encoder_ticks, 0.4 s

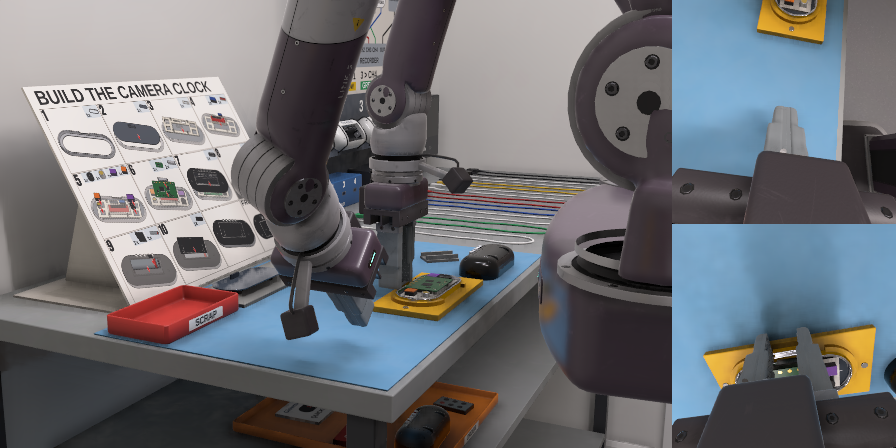R joints 16 21 32 108 0 18 -10, 373 -276 806, 0 0 -100, -11 -99 0, 26. L joints -17 8 68 82 79 45 -150, 348 -62 827, -7 -70 -71, -99 11 -1, 0. Torso joints 638. Base. Camera 71 734 1089, 35 -92 -20, -93 -35 0
2226,2291,2411,3281,2052,2255,1939,26,1853,2136,2824,2984,2948,2559,341,0,638,0,0,2048

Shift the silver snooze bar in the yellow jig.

2227,2293,2411,3280,2053,2256,1937,41,1853,2136,2824,2984,2948,2559,341,0,638,0,0,2048
